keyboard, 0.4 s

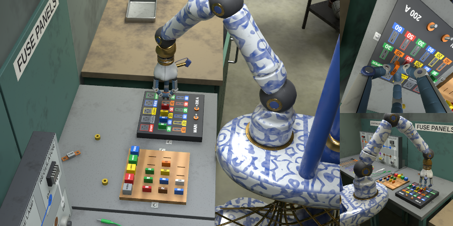R -2 1135 1345, 1 100 -2, -7 -2 -100, 2, tips 0 -12 145, 4 6 144, -5 6 143. Base. Camera 1212, 1 68 74, 100 -1 0

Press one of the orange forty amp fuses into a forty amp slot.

> f10 w1 z39
